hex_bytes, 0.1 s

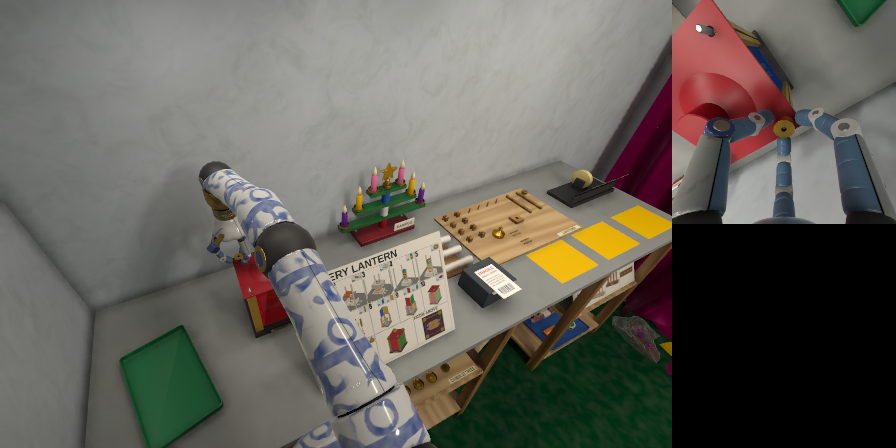R -267 653 634, 0 100 0, -76 1 65, 30, tips 0 -23 147, 20 12 147, -20 11 147. Base. Camera 857, 0 65 76, 100 0 0

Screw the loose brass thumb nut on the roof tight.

8008008007F27FC54ACA1800800800800800800800800800800800800
